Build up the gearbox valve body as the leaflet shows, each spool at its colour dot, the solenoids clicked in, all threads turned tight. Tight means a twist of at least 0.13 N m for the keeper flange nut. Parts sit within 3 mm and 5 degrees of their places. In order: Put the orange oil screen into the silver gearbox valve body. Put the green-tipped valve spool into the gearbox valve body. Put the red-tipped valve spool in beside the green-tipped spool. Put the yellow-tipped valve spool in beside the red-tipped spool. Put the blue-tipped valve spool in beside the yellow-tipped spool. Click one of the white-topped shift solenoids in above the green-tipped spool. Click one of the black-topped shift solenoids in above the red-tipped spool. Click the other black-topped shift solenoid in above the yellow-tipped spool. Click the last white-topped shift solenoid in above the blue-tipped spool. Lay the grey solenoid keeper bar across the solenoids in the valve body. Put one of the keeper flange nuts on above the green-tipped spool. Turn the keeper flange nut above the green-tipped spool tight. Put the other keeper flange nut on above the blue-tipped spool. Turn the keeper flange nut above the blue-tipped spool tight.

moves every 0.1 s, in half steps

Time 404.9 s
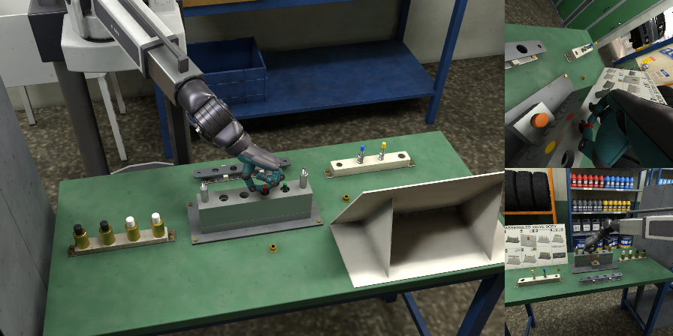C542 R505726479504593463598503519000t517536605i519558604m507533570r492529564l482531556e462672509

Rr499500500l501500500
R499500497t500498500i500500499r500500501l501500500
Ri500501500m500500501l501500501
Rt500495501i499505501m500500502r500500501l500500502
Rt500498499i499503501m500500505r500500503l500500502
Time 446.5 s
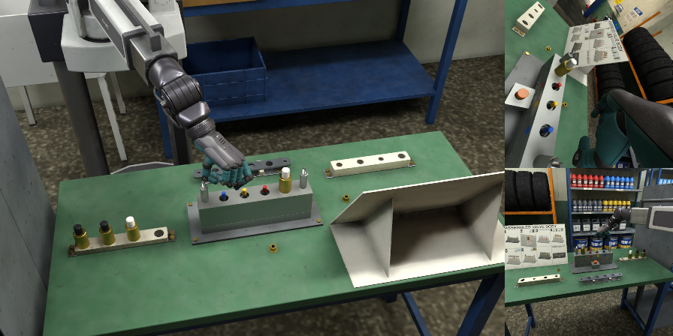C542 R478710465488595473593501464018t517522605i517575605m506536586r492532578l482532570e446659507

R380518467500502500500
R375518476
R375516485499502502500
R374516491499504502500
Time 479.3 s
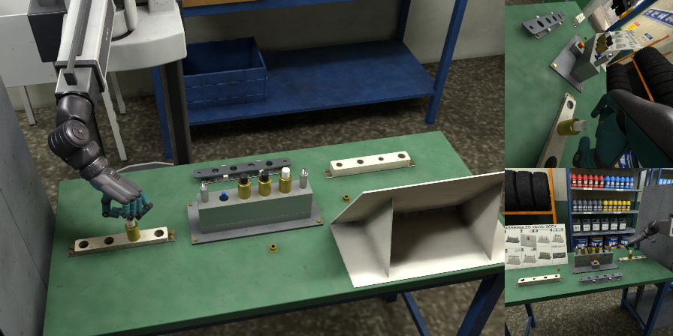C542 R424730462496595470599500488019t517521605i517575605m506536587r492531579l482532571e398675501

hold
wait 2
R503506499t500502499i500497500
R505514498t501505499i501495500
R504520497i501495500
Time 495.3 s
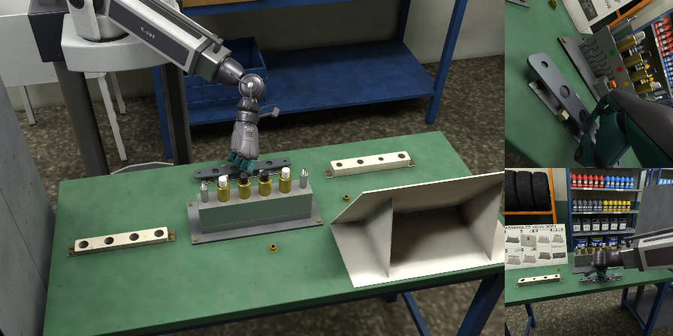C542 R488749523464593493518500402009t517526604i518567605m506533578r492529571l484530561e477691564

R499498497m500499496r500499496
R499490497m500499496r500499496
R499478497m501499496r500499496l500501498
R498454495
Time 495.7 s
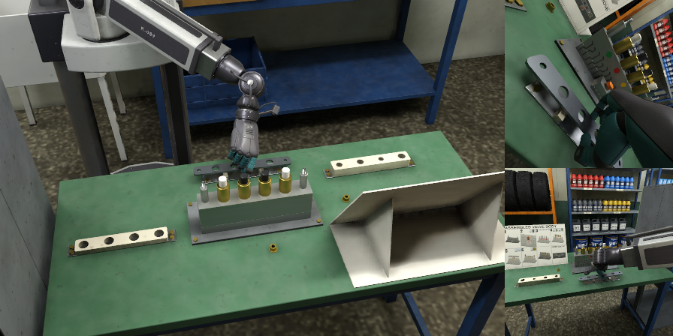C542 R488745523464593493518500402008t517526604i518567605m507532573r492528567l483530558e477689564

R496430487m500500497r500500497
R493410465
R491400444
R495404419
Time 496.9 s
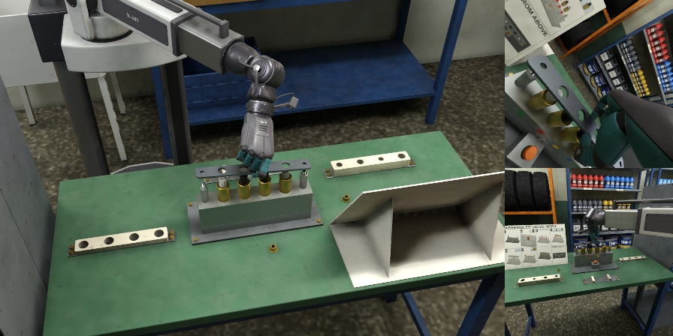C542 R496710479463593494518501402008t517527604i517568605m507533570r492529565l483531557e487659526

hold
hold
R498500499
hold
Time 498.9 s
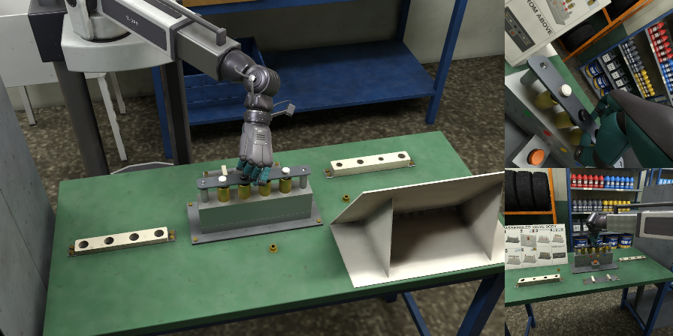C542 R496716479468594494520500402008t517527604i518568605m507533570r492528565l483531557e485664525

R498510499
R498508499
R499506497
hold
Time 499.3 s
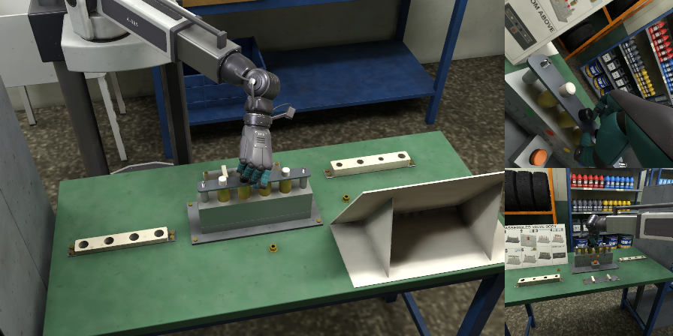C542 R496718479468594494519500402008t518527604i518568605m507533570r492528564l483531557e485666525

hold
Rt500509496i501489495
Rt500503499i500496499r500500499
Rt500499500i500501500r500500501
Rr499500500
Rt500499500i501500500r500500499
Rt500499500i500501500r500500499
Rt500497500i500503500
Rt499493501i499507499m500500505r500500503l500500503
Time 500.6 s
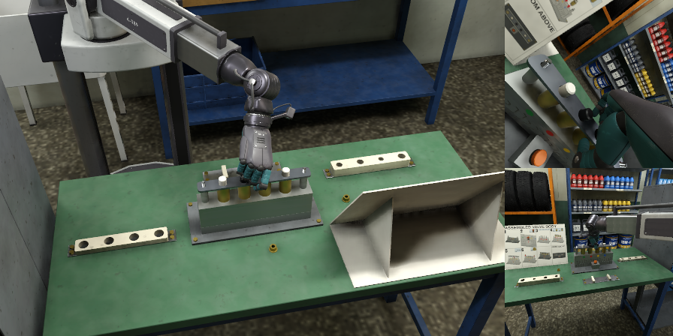C542 R496718479468594494519500402022t517519606i517577605m507535583r491530573l482532565e485666525

Rm499502505r500501503l500501502
Rr500500504l500501505
hold
Rm500500501l500500504
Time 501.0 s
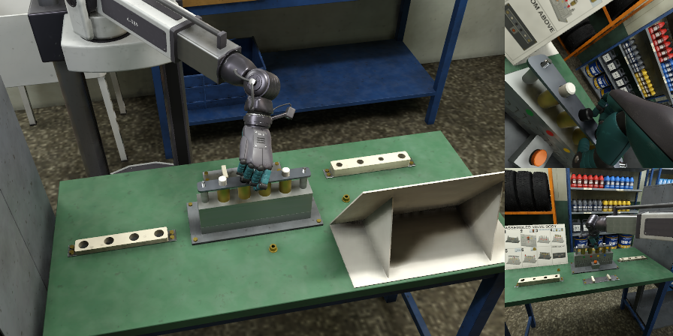C542 R496718479468594494519500402022t517519606i516577605m506536586r491531578l482532569e485666525

R498496499t500503499i500497500
R498494499t500504498i500495500
R498486499t500501500i500499500
R498474499t500504499i501495499m500500499r500500498l501500499
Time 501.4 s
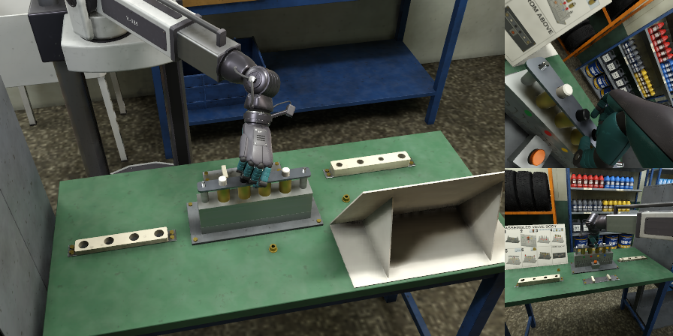C542 R496715479468594494520500402018t517522605i517574605m506536587r491531578l482532570e485665525

R508458502501496498500t500501500i500498500m500501500r500501500l501500500
R529446506502490496500t500503499i500496499m500500499r500500499
R558454514505480494500t501508497i501492497m500499496r500499496l501500497
R593478525507466490500t501500500i500500501m500500501r499500500l500500501
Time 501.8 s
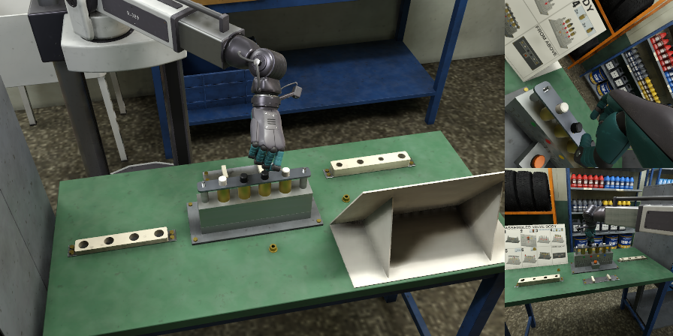C542 R506706482472596493531502405009t517528603i518568604m506535584r492531576l482532568e488656526

R612504531509458487500t500498500i499502501r500500501
R612520531512454486500l500501502
R611526530513452484500i500502500l500501501
R606528530512452481500
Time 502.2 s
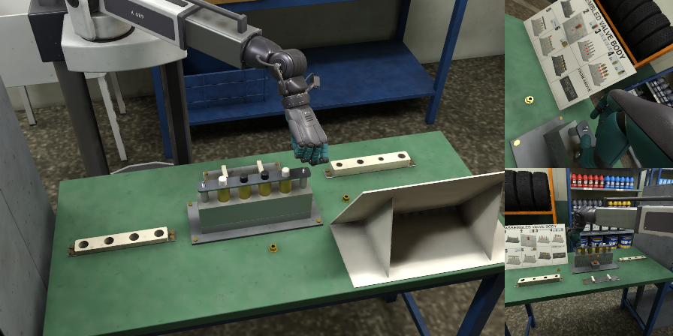C542 R531710489484598493561505421015t517524604i517572605m506536587r492531578l482532570e498657527

R604538529512454481500
R605552527511456483500
R594572524509462487500
R574598518508470488500
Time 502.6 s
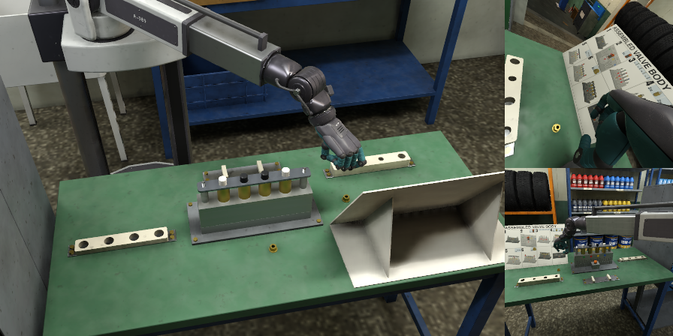C542 R553723495495600497583503444015t517524604i517572605m506536587r492531578l482533570e509666524

R546612510506480489500
R522614505504488493500
R505596503503492495500
R498568499
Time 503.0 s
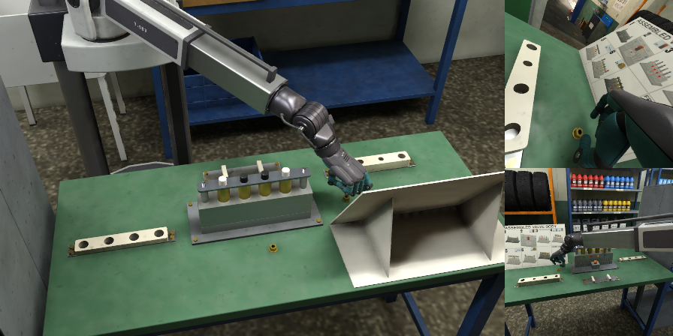C542 R558745496499600500587501452015t517524604i517572605m506536587r492531578l482533570e513687522

R496538498501498498500
R498514499
R498504499
hold
hold
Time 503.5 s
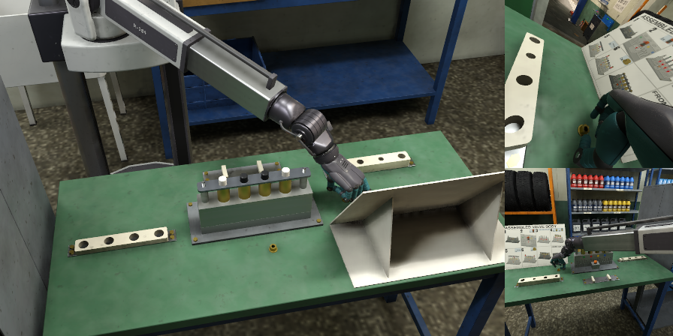C542 R558748496500600500588500452015t517524604i517572605m506536587r492531578l482533570e513691521

hold
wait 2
R496504498500496500500t500503500i500497500
R497508496500492500500t500505500i500495500
R497512496
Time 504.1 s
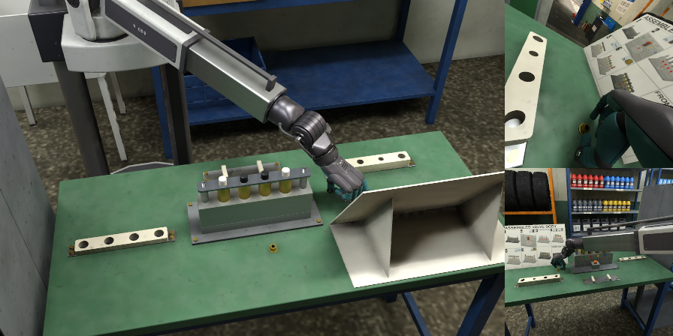C542 R557750496499600500589500455010t517527604i517569605m506536587r492531578l482533570e512692520

R496514498500496500500i501495500
R498510499t501502500i501495499
R499506497i501495499
Rt500502500i500495499
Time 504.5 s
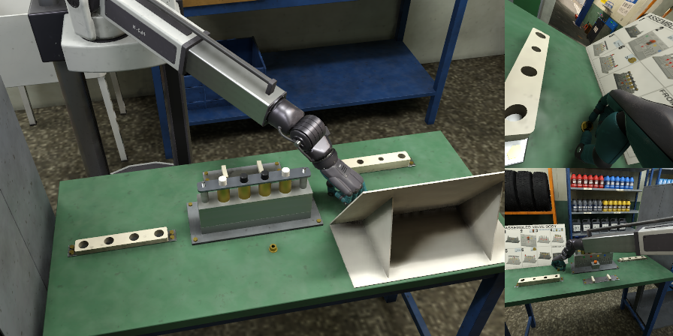C542 R557752496499600500590500456004t518530604i519563604m506536587r492531578l482533570e512694520

R498502499t500503500i500495499
Rt500503500i501496499
Rt500504500i501496499
Rt500500499i500499500m500500499r500500499
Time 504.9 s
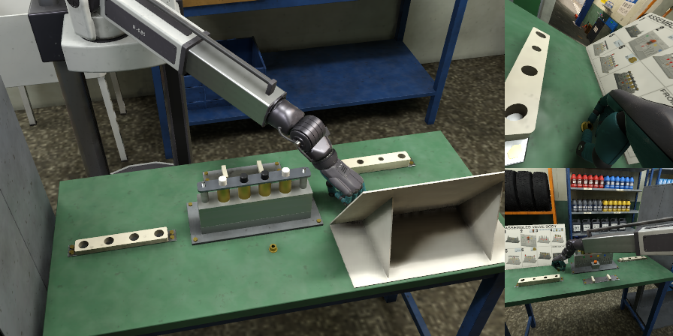C542 R557752496499600500590500456000t517533604i519559604m506536587r492531578l482533570e512694520

Rt500502498i500497498m500499497r500499497l501499498
Rt501503498i501496498m500498496r500499496l502499496
Rm500498496r500499496
Rt500504499i501495498m500498496r500499496l502499496
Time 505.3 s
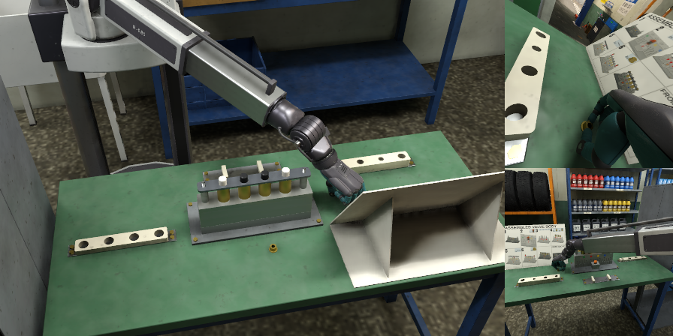C542 R557752496499600500590500456000t518534604i519559604m506534583r492530575l483531566e512694520

Rm500498496r500499496l501499496
Rt500503498m500499496r500499496l501499496
Rm501499496r500499496l501499496
R499498497m501499496r500499496l501500496
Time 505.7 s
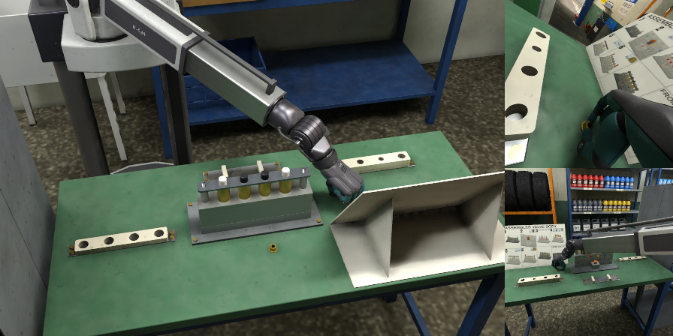C542 R557752496499600500590500456000t518534604i519560604m507533578r492529571l484530561e512694520

R499490497m500499496r500499496
R498478499m500499496r500499496
R496460498i501494497m500499496r500500496l500500498
R491442495500502500500
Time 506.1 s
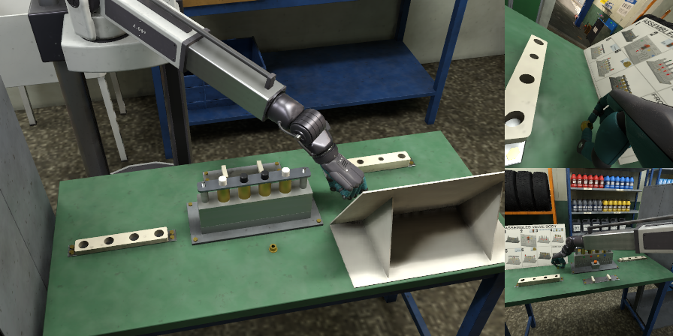C542 R557746496499600500590500456000t518534604i519560604m507531573r492528567l484530558e512690520

R480420492500506500500m500500497r500500497l500501499
R467406485501510498500
R450404479501512498500
R437408474502516501500m500501499r500501498
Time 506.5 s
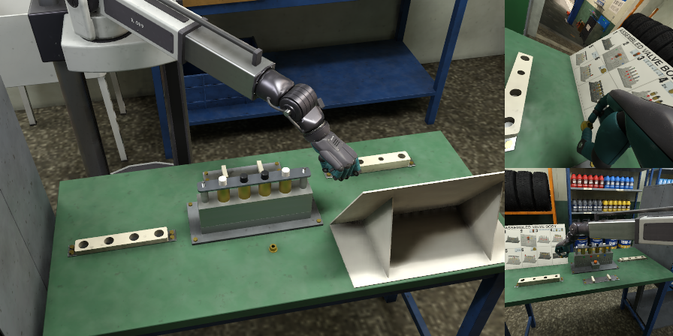C542 R549726493500600500586500449000t518534604i519560604m507532571r492528565l483531557e505674520

R426416469502518501500
R421426466500520500500
R421442466500520500500
R430458470500516500500
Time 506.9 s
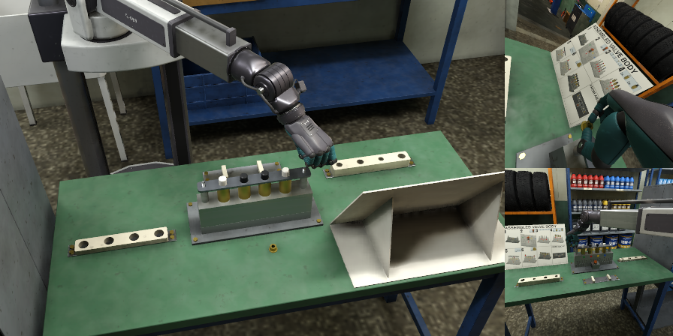C542 R532711486501600500578500437000t518534604i519560604m507532570r492529564l483531557e491660518

R450484479500510500500
R471504487499506502500
R488510494
R497504496
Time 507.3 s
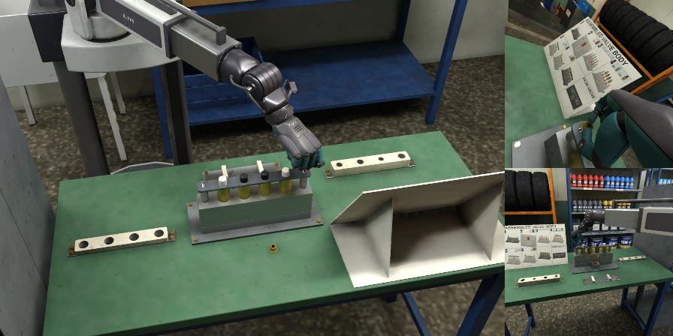C542 R527711484500600500575500434000t518534604i519560604m507532570r492529564l483531557e486659517

hold
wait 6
R496500498
hold
hold
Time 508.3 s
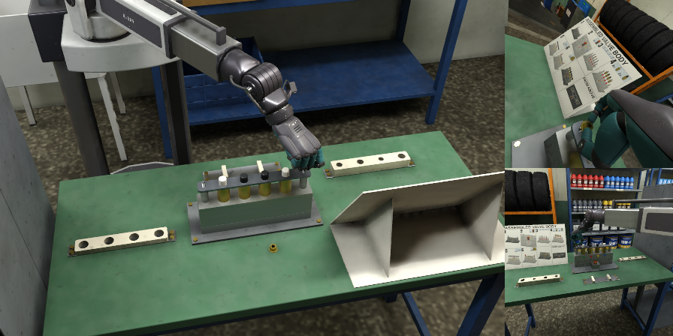C542 R527711484500600500575500434000t518534604i519560604m507532570r492529564l483531557e486659517

hold
R498502499
R498506499
R499506497
R499504497
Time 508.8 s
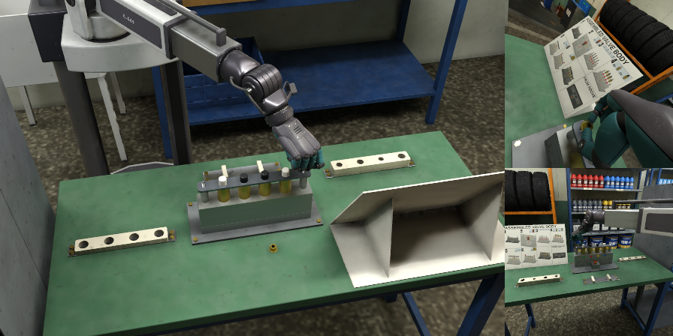C542 R527712484500600500575500434000t518534604i519560604m507532570r492529564l483531557e486660517

hold
R498502499
hold
hold
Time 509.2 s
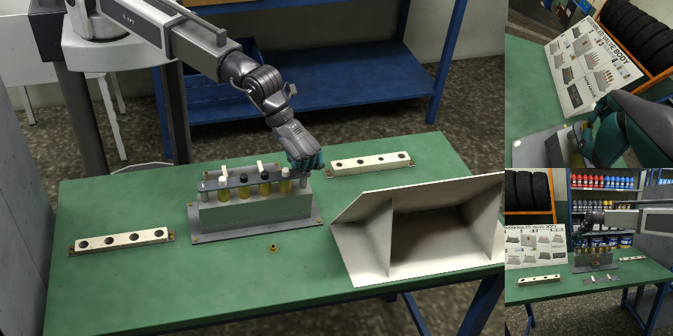C542 R527712484500600500575500434000t518534604i519560604m507532570r492529564l483531557e486660517

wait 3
R496502498
R496506498
R499506497
R499506497
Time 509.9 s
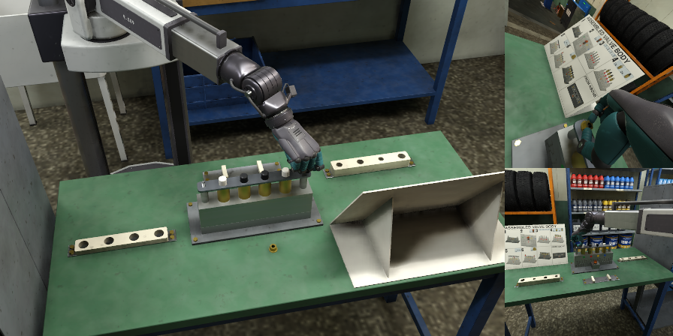C542 R527713484500600500575500434000t518534604i519560604m507532570r492529564l483531557e486661517

R498504499501506498500
R498500499501518498500
R497500501502552501500
R496502503502586501500
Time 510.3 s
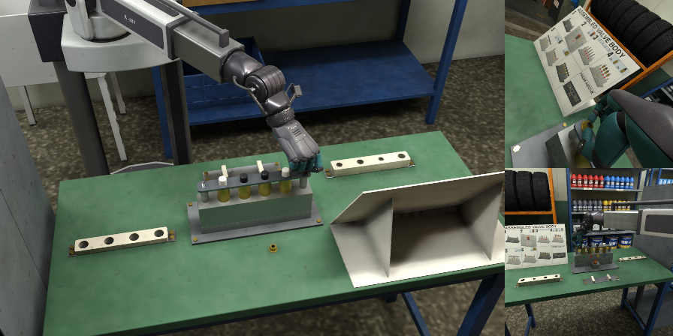C542 R527714484500600501562501421000t518535604i519560605m507532570r492529564l483531557e488661521

R498502504501606498500
R498502504500614500500
R500500504500618500500
R501502503499620502500
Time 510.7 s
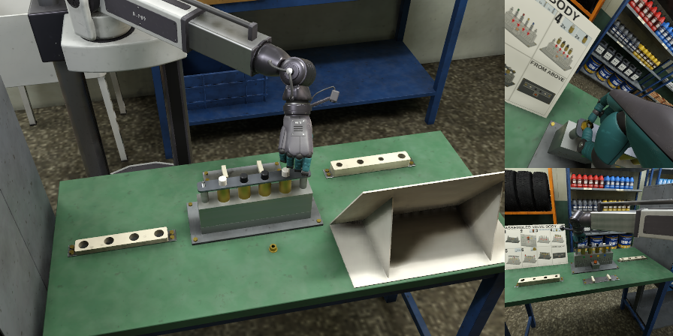C542 R526714485501600501483501401000t518535604i519560605m507532570r492529564l483531557e507661527

R501502503499620502500
R501502503502616501500
R502502501502580501500
R500502500501532503500
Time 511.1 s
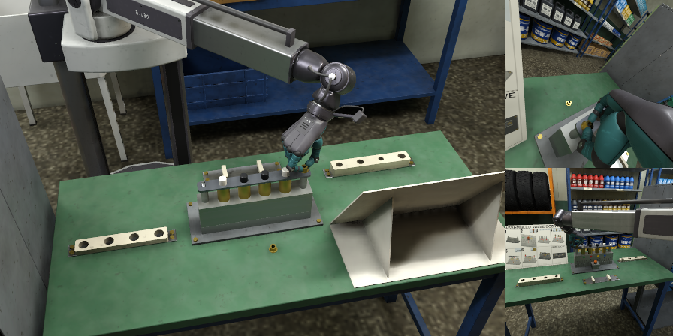C542 R527714486501600499419500442000t518535604i519560605m507532570r492529564l483531557e526662520

hold
hold
R499502497502508501500t499501500i501494497
Ri500498499
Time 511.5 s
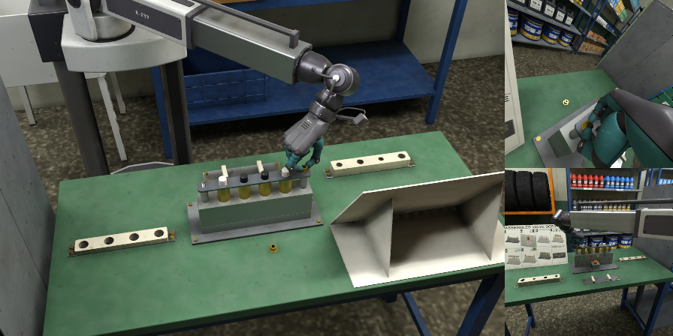C542 R527714486500600499416500446000t518535604i519560604m507532570r492529564l483531557e528662519

R499502497502474501500t501500500i500501500r500500501
R497502496500434500500t501499499r500500501
R497500496500406500500r500500499
R497498496500390500500t500498500i500501500r500500499
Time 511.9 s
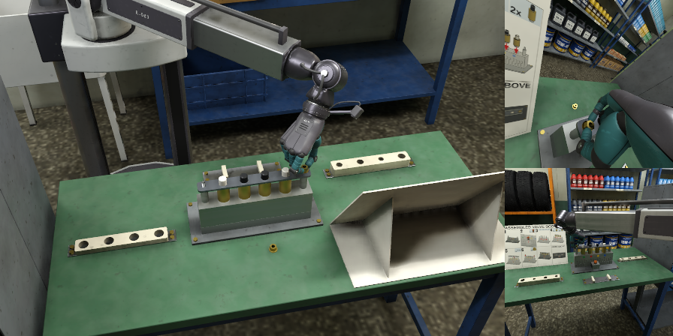C542 R527714485500600500444500417000t519534604i519562605m507532570r492529565l483531557e519662525

R497498496500382500500t500497501i500501500
R496498495498382499500t500497501i500502500
R496498495498384499500t500498500
R497498494498388499500t499500499i499501500m500501507r500500503l500499504
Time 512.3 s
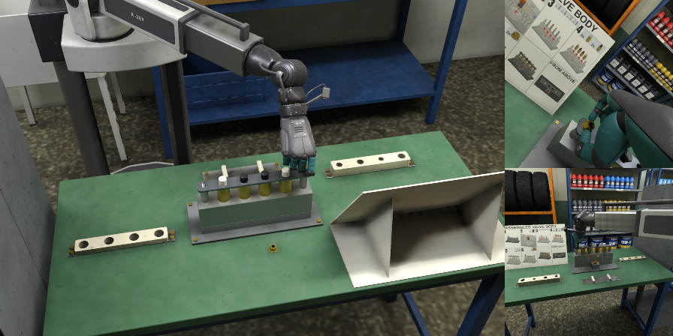C542 R527714485498600501528501404003t519530604i519564605m507532570r493529565l483531557e497662526

R499498493499390497500m500502509r499501506l499500504
R499500493499392497500t499501500m500502509l500499506
R499498493500426496500m499502507r499502505l500501507
R498496495500468496500m499501503r500501503l500500505
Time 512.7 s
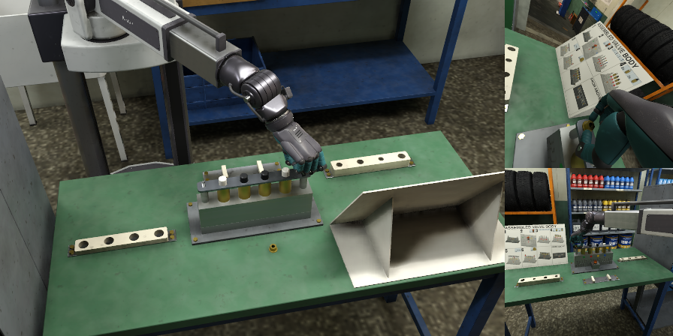C542 R527714484499600500585501447003t518531604i518565605m507534580r492530572l483530563e485662514

R497498496m500501503r500501503l500500504
Rm500501503r500501503l500500504
Ri500499500m500501505r499501504l500502505
R499498497500494500500t500504500i501496499
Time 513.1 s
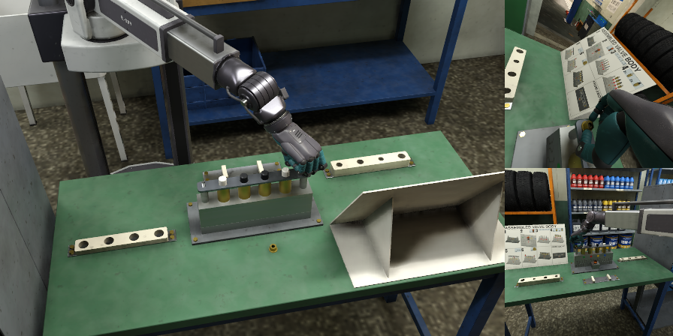C542 R527714484500600500587500450003t518531604i518565605m506535584r492531577l482531568e484662513

R499498497500488500500t500505500i501495499r500500501
R499498497501488498500i501495499m500501501
R499500497501496498500t500498500i500499500
R498500499500524500500t500502498i500496498m500500499r500499498l500500499
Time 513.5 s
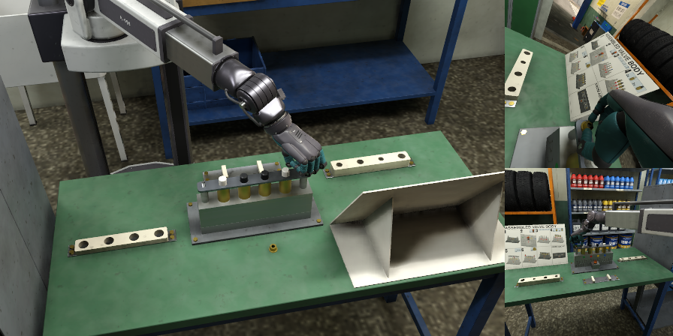C542 R527714484501600500590499456000t518534605i519561605m506536587r491532578l482532570e484662511

R497500501502558501500t501506496i501493496m500498496r500499496l501499497
R496500503503584499500t501510495i502491495l501499496
R497500501501600498500t501508496m500498496r500499496l502499496
R499498502500608500500t501510496i502490495m500498496r500499496l502500496
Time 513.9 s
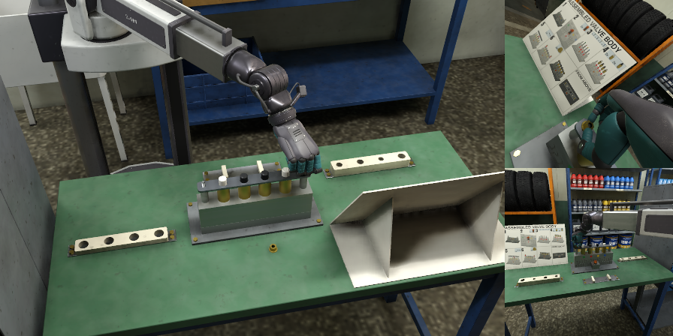C542 R527714484500600502551501414000t518534603i520560604m506534583r492531575l483531566e491662522

R499498502499614502500m500498496r500499496l501500496
R501500503497618501500m500499496r500499496l501499496
R502500501497620501500t502510495i500490494m500499496r500499496l500499496
R502502501500620500500m500499496r500499496l500500496
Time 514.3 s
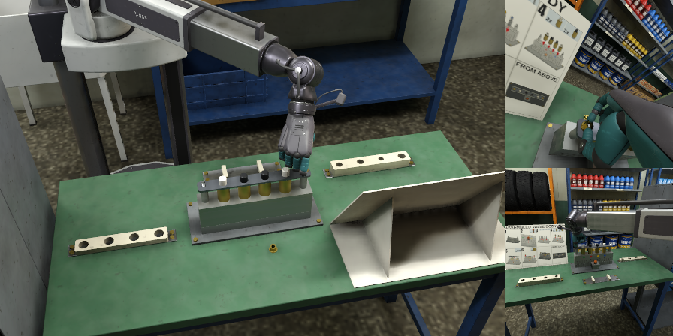C542 R526714485501600500468501405000t517535604i520560604m506533578r492529570l484530561e511662527

R502502501502620501500m500499496r500499496
R500500500501592503500m500499496r500499496
R501500498501546503500r500500496l500500499
Rm500500497
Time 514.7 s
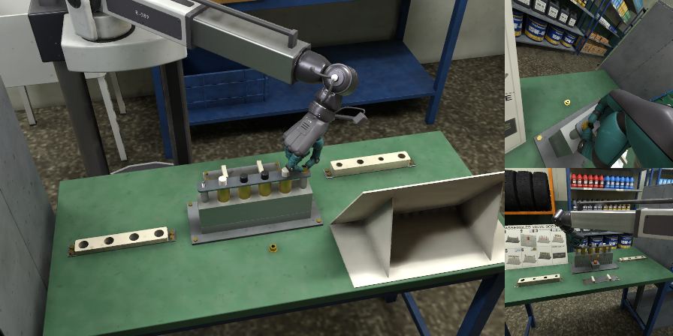C542 R527714486501600500417500444000t518535604i519560604m507531573r492528566l483531557e527662519

hold
Rm500501498r500500497l501500500
R499500497499504502500t501505497i501495497m500501500r500500499
R499500497500512500500t500499500i500499500m500500501r500500501l500500501
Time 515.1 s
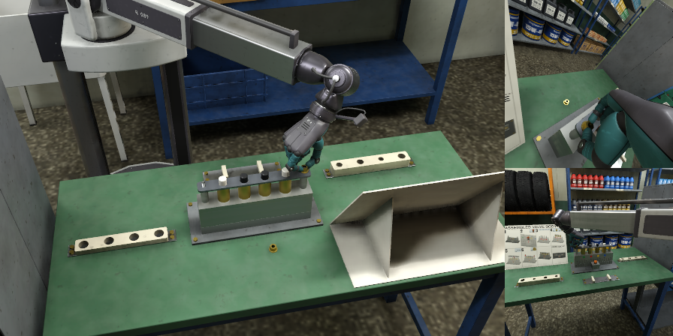C542 R527714486500600500416500445000t518535604i519560604m507532571r492528565l483531556e528662519

R499500497500494500500i500501500r500500501l500500501
R497500496500454500500t500499500m500499501
R496500498500420500500t500499500i500501500
R496500498499396502500t500498500
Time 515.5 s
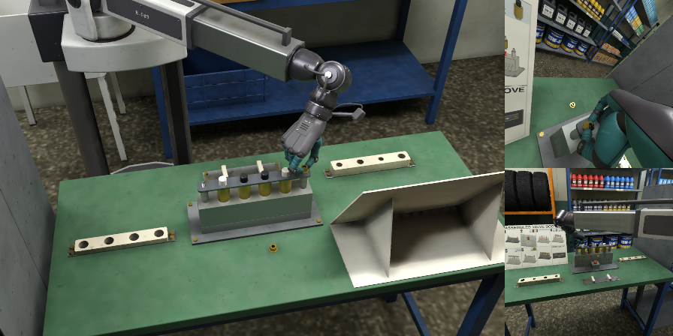C542 R527714485500600500436500423000t518533604i518562605m507531572r492528566l483531557e521662523

R496498495499384502500t500496501i499502500
R496498495498382499500t500496500i500502500
R497498496498384499500t500498500
R498498495498384499500t500501499i500501500m500502506r500500503l500500502
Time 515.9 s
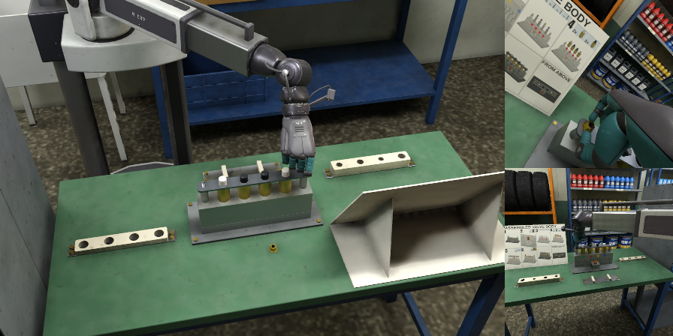C542 R527714485499600501518501402003t518529605i518564605m507531572r492528566l483531557e499662527

R499498493499388497500m500502509l500501509
R497498492499392497500m500503509r499502508l500500507
R497498494499406497500m500501503r499502507l500500507
R498498495500448496500m500501503l500500505
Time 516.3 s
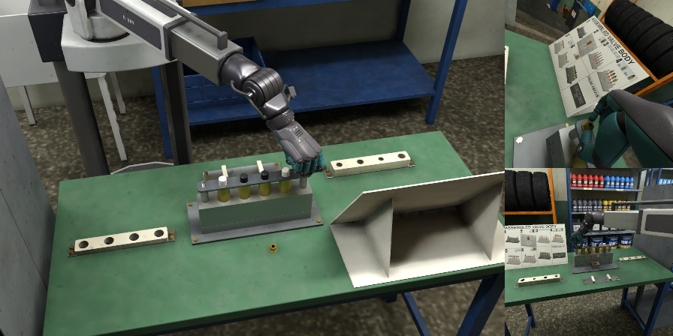C542 R527714484499600500582501443003t518531604i518565605m507534581r492530574l483531564e485662515

Rm500501503r500501503l500500504
R498500499501498498500r500501503
Rm500501503l500501502
R499498497500498500500t500502500i500497499m499502503l500502503
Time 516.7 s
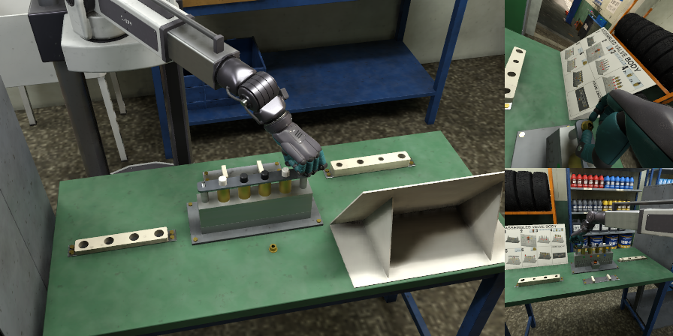C542 R527714484500600500587500450003t518531604i518565605m507535585r491531578l482531569e484662513

R499498497500490500500t500505500i501495499
R499500497500486500500
Rt500501500i501495499
R499500497503508499500t500499499i500499499r500500499
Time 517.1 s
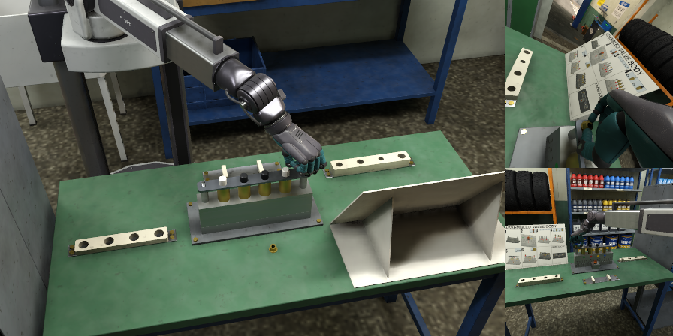C542 R527714484500600500589500455000t518533604i519560605m506536586r491531579l482532570e484662511

R498500499503540499500t500503497i500496497m500499498r500499497l500500499
R497500501500572500500t501508496i501493496m501498496r500499496l501499496
R496500503500594500500t501509496i501492496m501498496r500499496
R498500504501604498500t501509496i502491496m500498496r500499496l502499496
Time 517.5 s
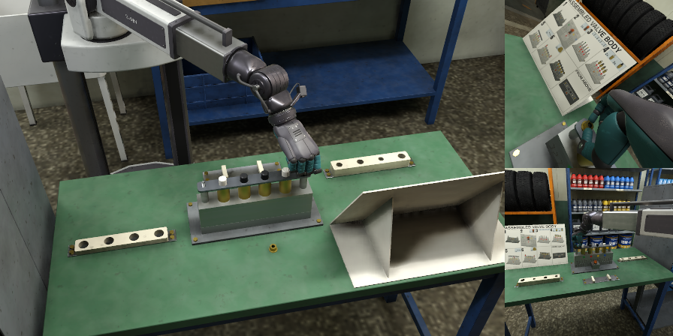C542 R527714484500600501551501414000t518534603i519560604m507535583r491531575l483531566e489662521

R501500503500612500500t501509496i502490495m500498496r500499496l501499496
R501500503500616500500m500499496r500499496
R502500501497618501500m500499496r500499496l501499496
R502500501499618502500t501509495m500499496r500499496l501500496
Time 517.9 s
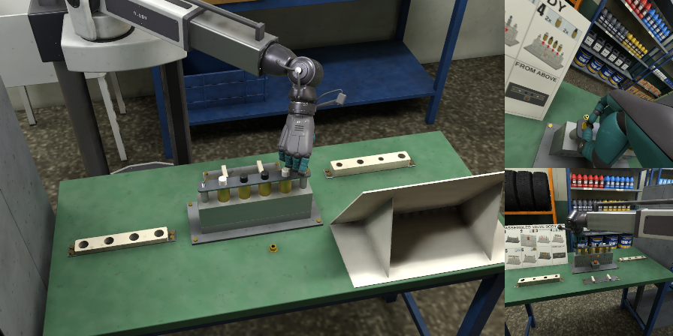C542 R526714485501600500468501405000t517535604i519560604m507533578r492529571l484530561e508662527

R502502501500620500500m500499496r500499496
R503502499501612503500m500499496r500499496l500500498
R501500498501568503500m500499496r500499496l500500498
R499500497501526503500
